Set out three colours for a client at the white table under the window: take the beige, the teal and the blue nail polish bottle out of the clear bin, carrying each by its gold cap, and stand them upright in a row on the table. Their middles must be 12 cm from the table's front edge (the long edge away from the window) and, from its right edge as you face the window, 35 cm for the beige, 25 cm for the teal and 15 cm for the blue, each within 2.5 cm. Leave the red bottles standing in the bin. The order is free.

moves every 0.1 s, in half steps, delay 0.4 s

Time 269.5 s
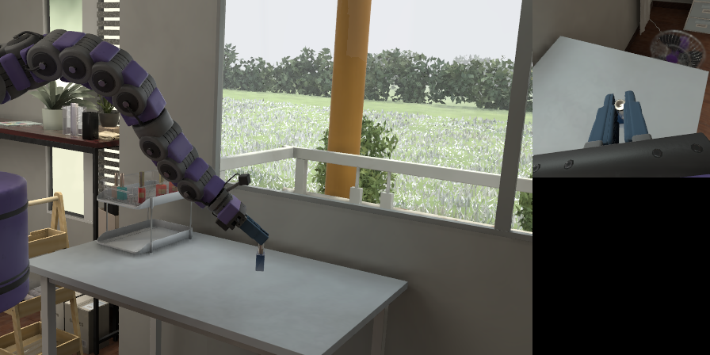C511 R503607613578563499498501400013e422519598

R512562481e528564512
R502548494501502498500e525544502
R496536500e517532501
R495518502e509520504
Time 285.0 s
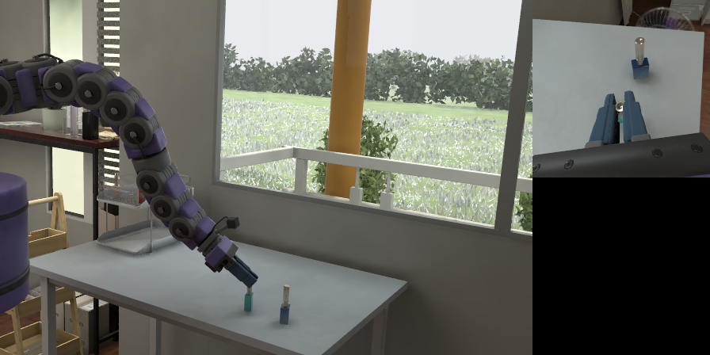C511 R497634608577563489485501401012e423540609

R499496497
hold
hold
hold
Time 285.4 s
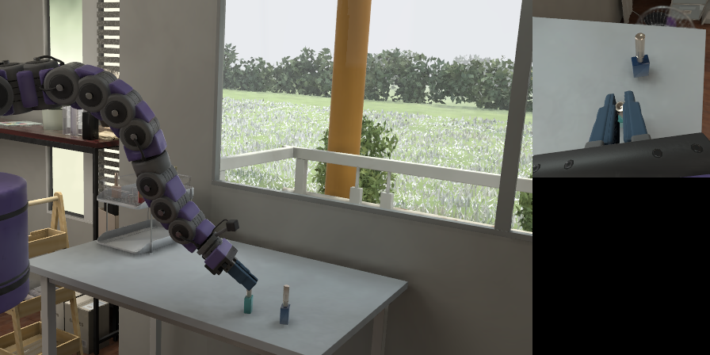C511 R497636608577563489485501401012e423542610

hold
hold
R498496499500500500510
R498496499500500500509
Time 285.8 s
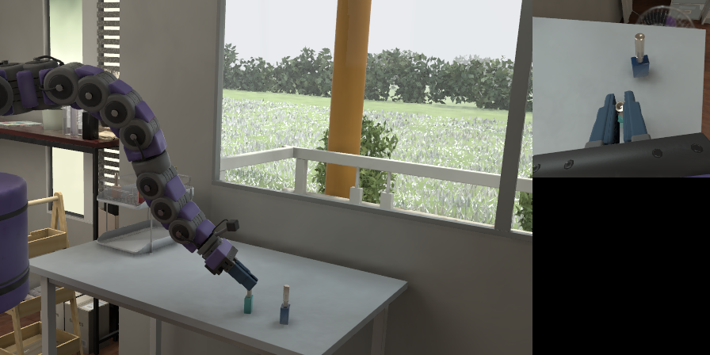C511 R497636608577563489485501401012e423542610

hold
R499498497
R494488498
R487468501
R473450508500498500500
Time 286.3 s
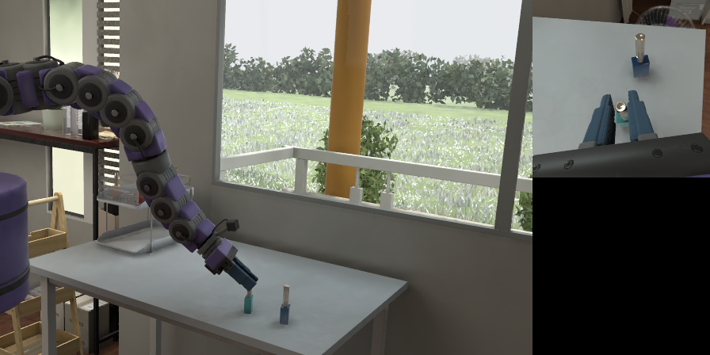C511 R497636608577563489485500401021e423542610

R458436521
R445434537501494503500
R437444556501488503500
R430458568500484504500e483458508
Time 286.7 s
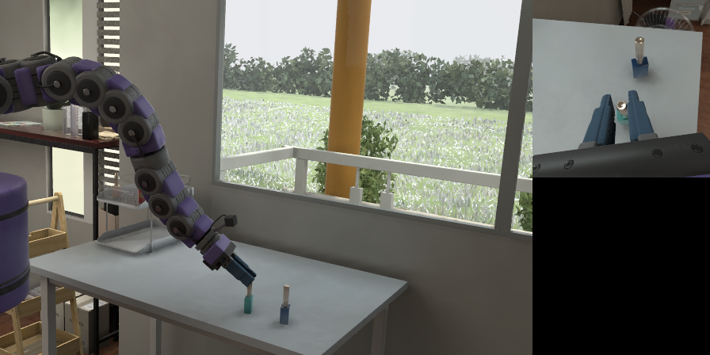C511 R496633608577563489485500401021e423539608

R430464572499484506500e484462523
R430466577499482506500e480462526
R428468578500478504500
R428468578500476504500
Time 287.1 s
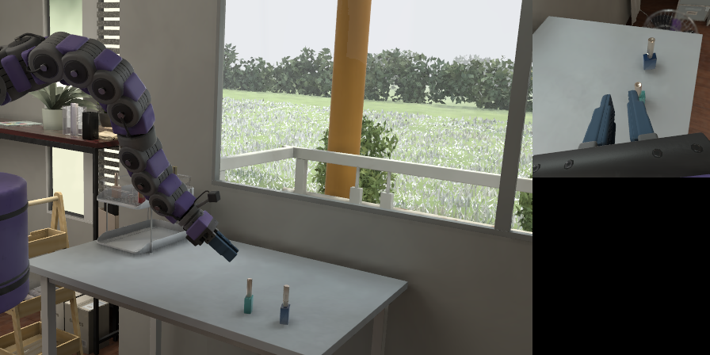C511 R484620617577564493490501400021e418526603

R427466580500476504500
R428466578499474502500
R425468579499474502500
R430466579500474500500
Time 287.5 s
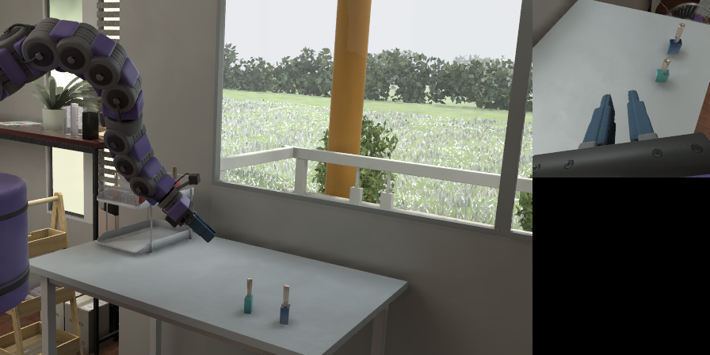C511 R466612635574567505506500400021e413517607

R427464580502472501500
R425468579501470503500
R425466579500470500500
R427464580500472500500
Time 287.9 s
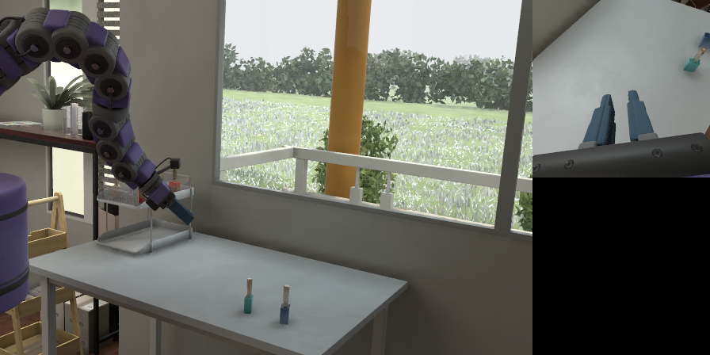C511 R452607650571568516523499403021e407511612

R428466578500472500500e451454568
R426468577500470500500e450456572
R421472577499472502500e454468552
R424470576502474501500e456474542
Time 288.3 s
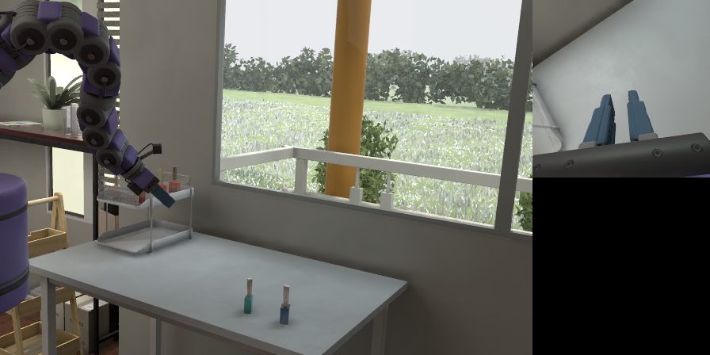C511 R436600668566569531543499410021e400505620

R423470578503472499500e455478544
R423474578503474499500e455482544
R423476578503476499500e455486544
R423478578503476499500e454490546
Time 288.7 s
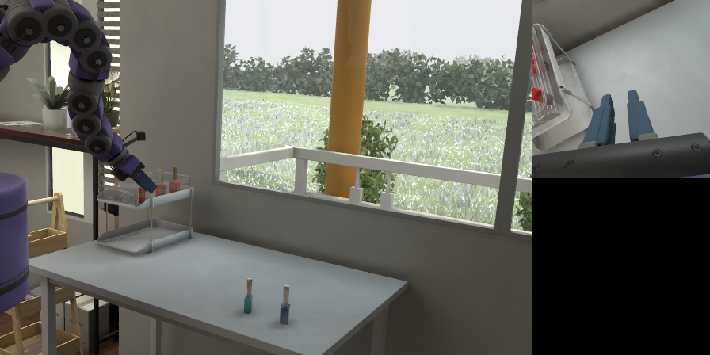C511 R419593685558569543561499421021e389496633

R423482578505478498500e453494545
R421486577505478498500e452500547
R425488575505480498500e453504545
R432490567505484498500
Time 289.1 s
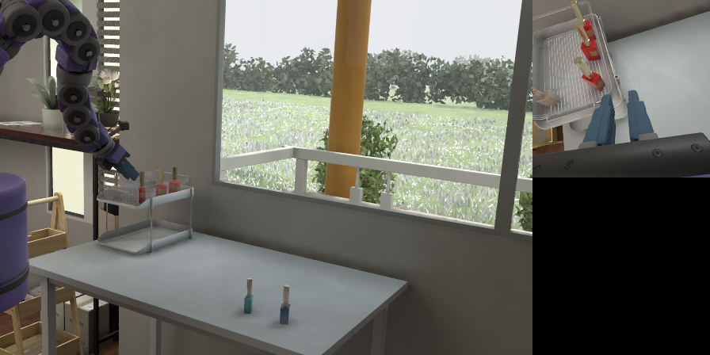C511 R402588703549568554575499434021e378492643

R443492556505488498500
R456494542505492498500
R469496528503494499500
R482496516
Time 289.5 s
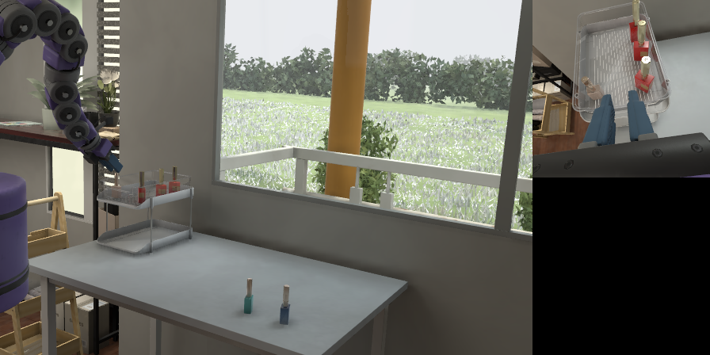C511 R384586722540566564585500448021e367491653

R493496506
hold
hold
hold
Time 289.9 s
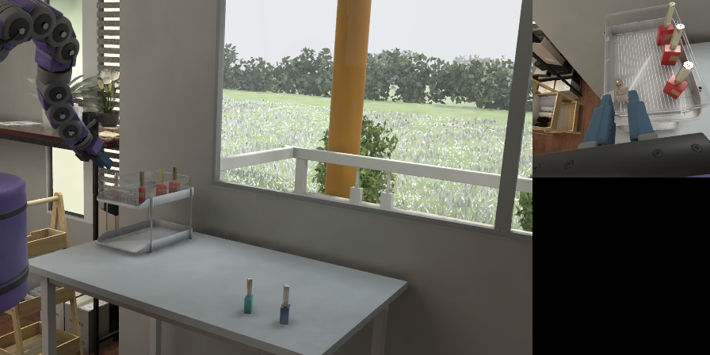C511 R376585730537564567588500452021e359492660

R507512514
R518526529
R521532537
R518528534
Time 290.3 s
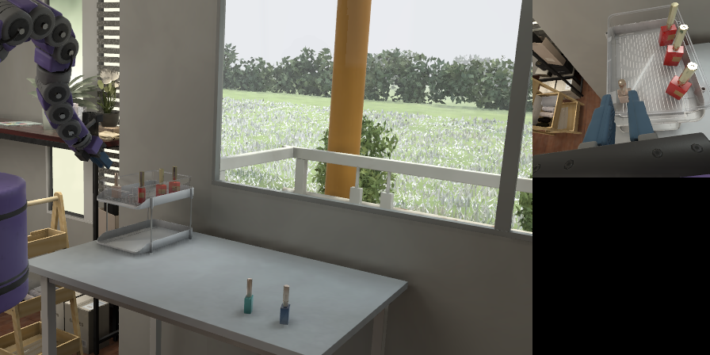C511 R375585731536564567588500453021e359492660

R516524529
R512522523
R508514517
R504508510e495514517
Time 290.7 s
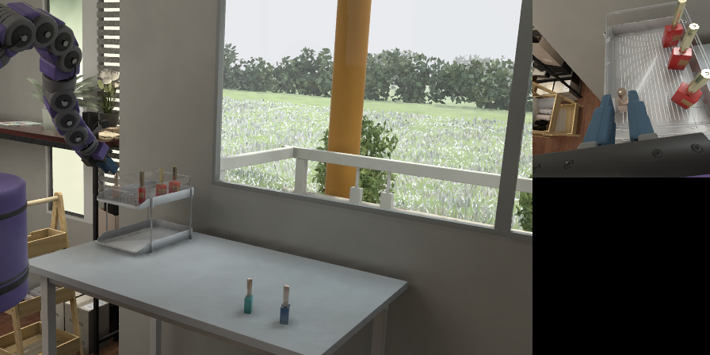C511 R379591738536565567588500453021e359498665

R500504504
R498500499
hold
hold
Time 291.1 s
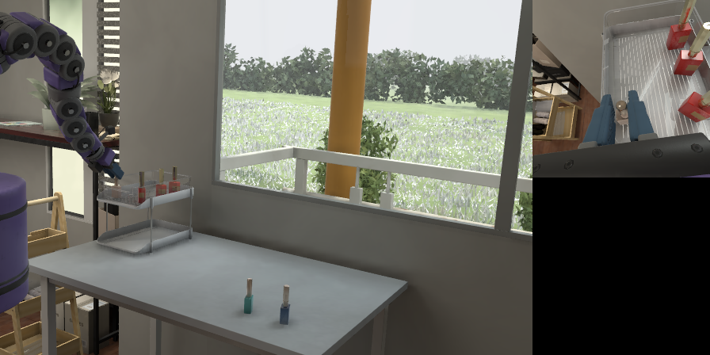C511 R382596744537564567588500452021e360504669

hold
hold
R499496497502500501479
hold
hold
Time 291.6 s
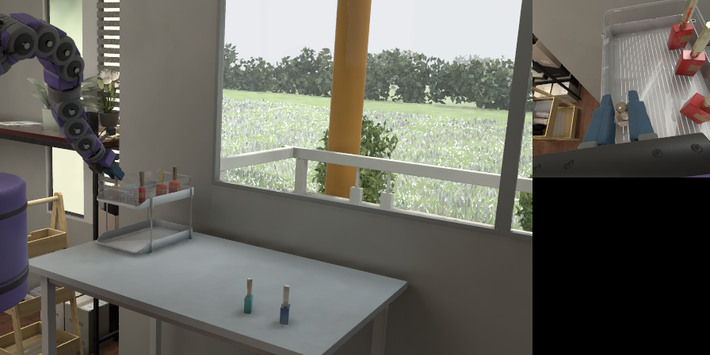C511 R382597744536564567588500453021e359504671

hold
R497486497
R497470497
R499446497
R501424498
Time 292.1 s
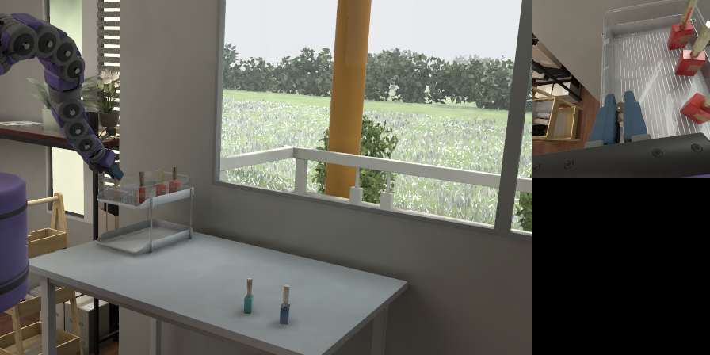C511 R382597744536564568588500453012e360505670

R504406495501504498500
R510396487501508498500e463416484
R525410467500512500500
R545434441500516500500
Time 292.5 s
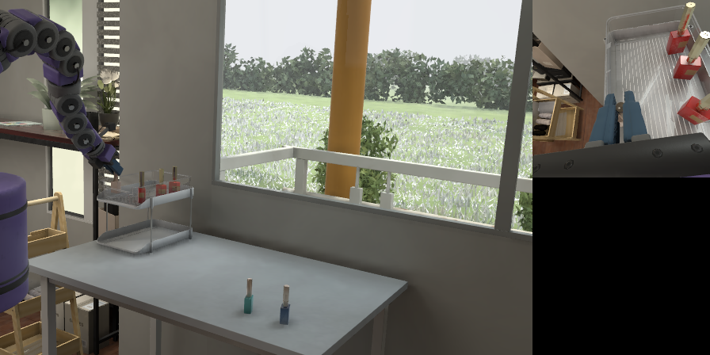C511 R382591744536564568588501453012e359500669

R560462421500518500500
R566482415498518499500e536478452
R570496412498520499500e538490457
R568504412498522499500e540498456
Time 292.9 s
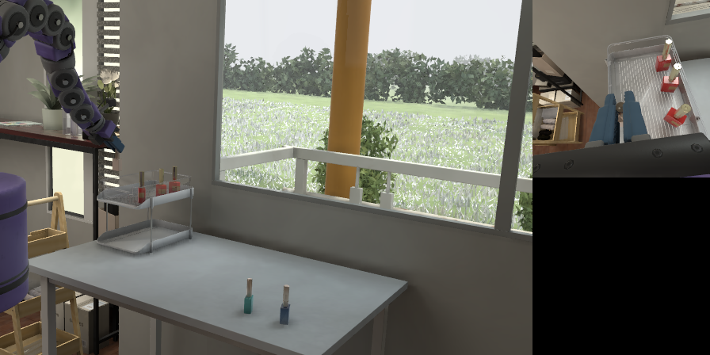C511 R384571740540564566586500448012e355483663

R566508411500524500500e542504457
R566514411500526500500e543510460
R566520411498526499500e544516462
R564526412498526499500e545522465
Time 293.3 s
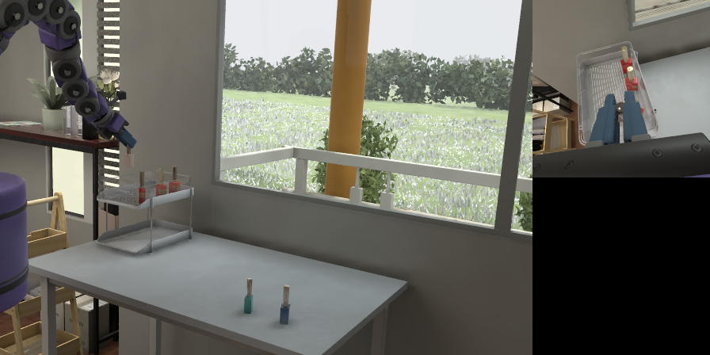C511 R398567723548564560578500438012e364477651

R565530413500528500500e545526467
R563534414500528500500e544530469
R561536413500528500500e546536468
R561538413498528499500e548540468
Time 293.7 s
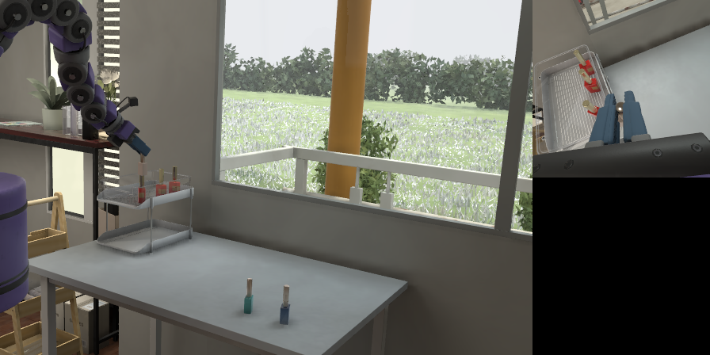C511 R411570706557564552568501426012e374479641

R559540417498528499500e545540471
R559542417500528500500e545542471
R558544416500526500500e545544471
R558544414500526500500e546546468
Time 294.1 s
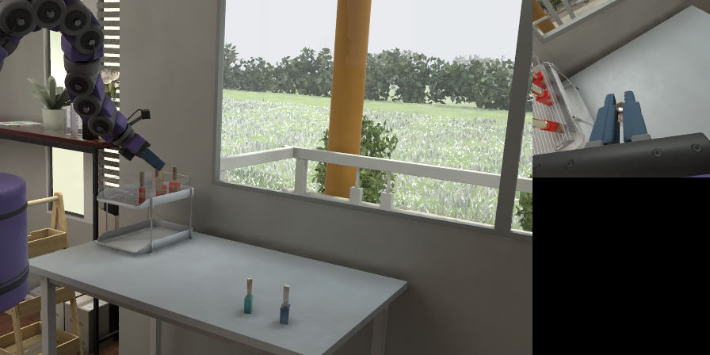C511 R427578686566564539550501413012e385486632

R558542416501526498500e544544469
R556544415500526500500
R554544419500526500500
R554544419498524499500
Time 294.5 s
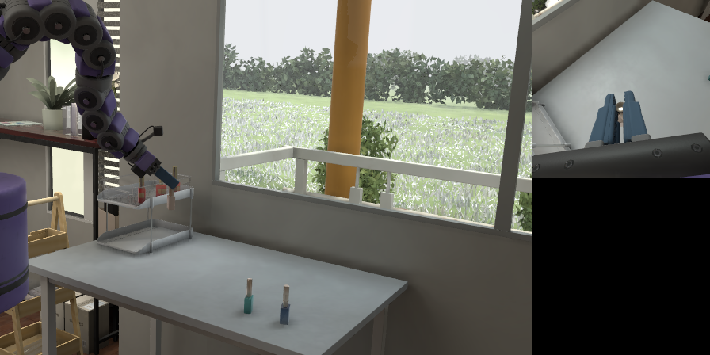C511 R440588668572565525532501405012e395495625

R554546419498522499500e536546472
R553550421500520500500
R550554423500520500500
R546560428500518500500e531556483
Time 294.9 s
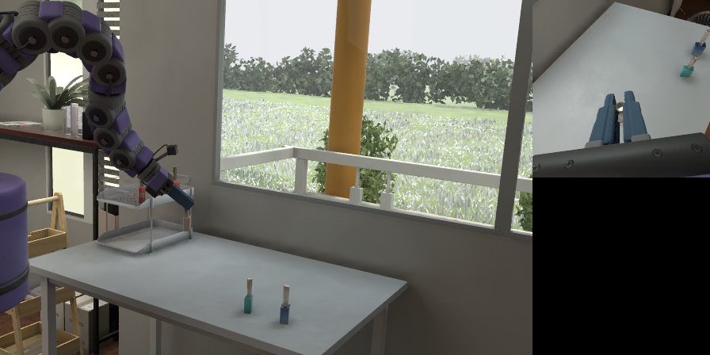C511 R454598651576564510513501401012e404505618

R543568436501516498500e526562496
R536570446501514498500
R524570460500512500500
R512562477
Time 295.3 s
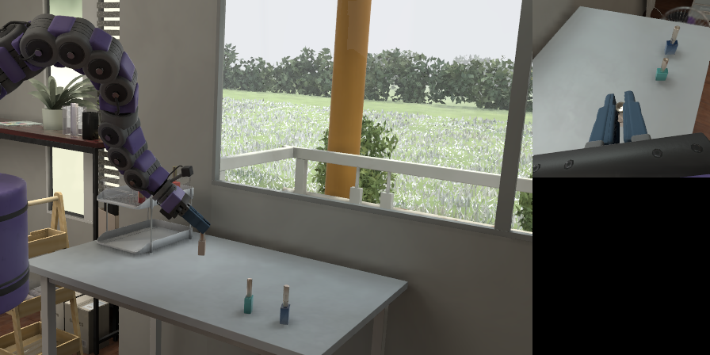C511 R466610634576565498497500400012e411516611

R503550488
R499534493
R497520497
hold
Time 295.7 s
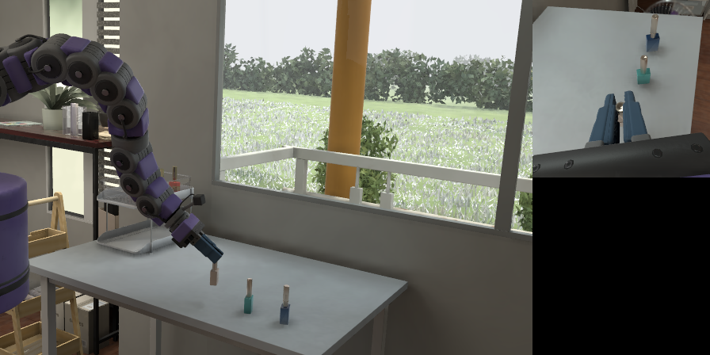C511 R475627622576565490487500401012e416530612

hold
hold
hold
R498500499
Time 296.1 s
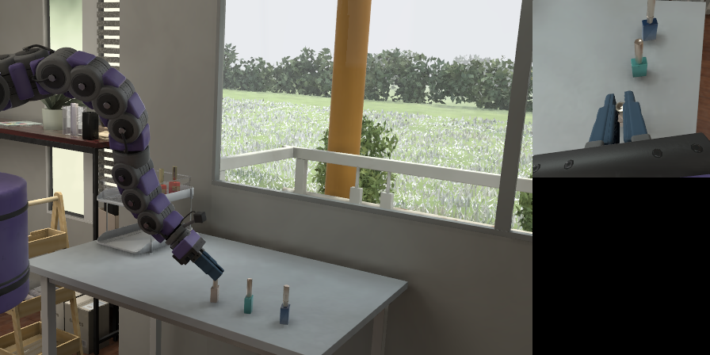C511 R475635621575565490486500401012e415538615

R498504499
R498506499
R499506497
R499496497
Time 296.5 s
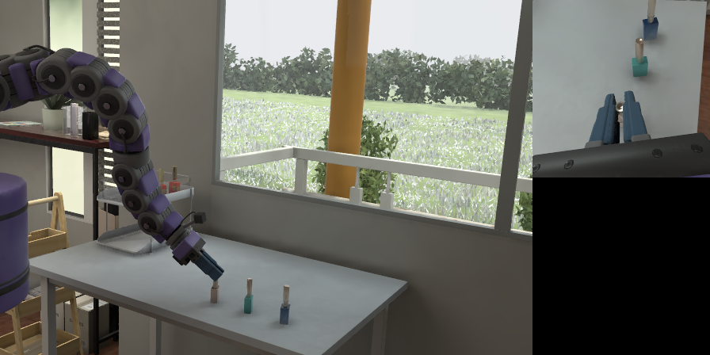C511 R475636621576565490486500401012e415538615

hold
hold
hold
hold
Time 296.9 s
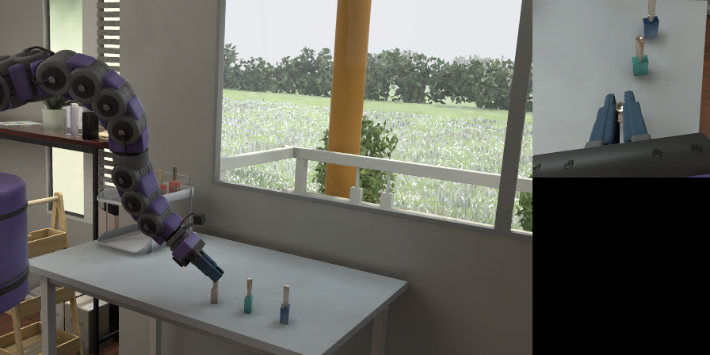C511 R475636621576564490486500401012e415539616

hold
R498496499500502500517
hold
hold
R499498497
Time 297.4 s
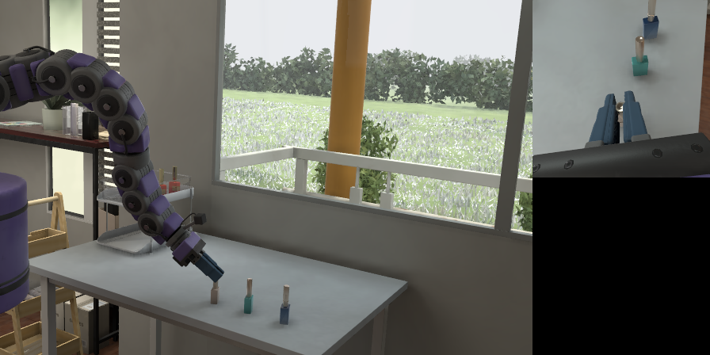C511 R475636621576565490486500401012e415539615

R494490498
R487472499
R480452500
R476432501
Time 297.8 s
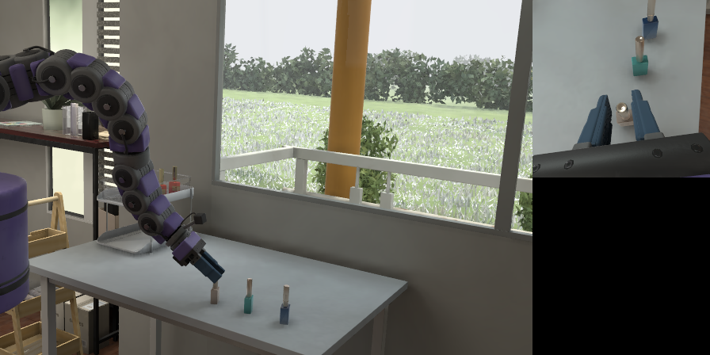C511 R475636621575565489485500401029e415538616

R474424500500500500500
R483422499e496438472
R489434500
R494448499
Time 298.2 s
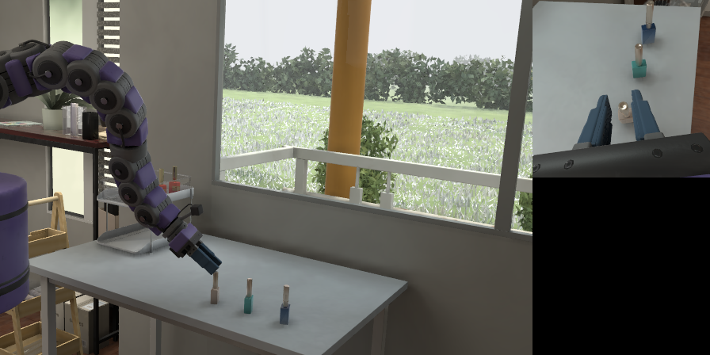C511 R472629622575565489485500401029e415534612

R494464498
R499480497
hold
hold
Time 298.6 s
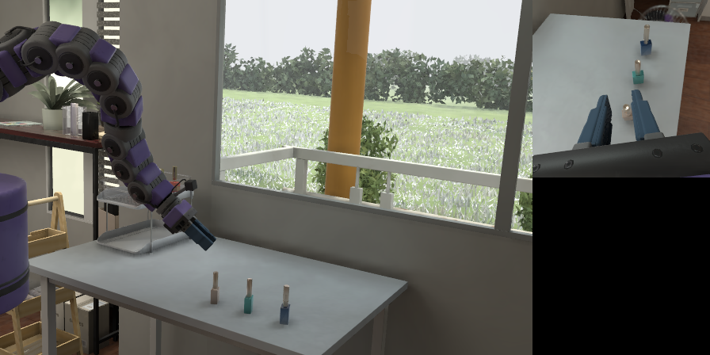C511 R469614622576565489485500401029e413521605

hold
hold
hold
hold
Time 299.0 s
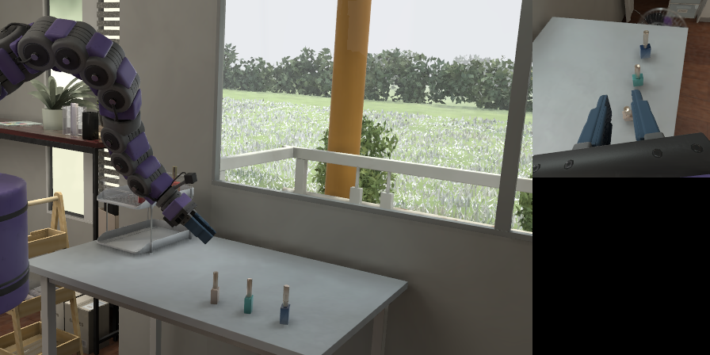C511 R469611622576565489485500401029e413517604

hold
hold
hold
hold
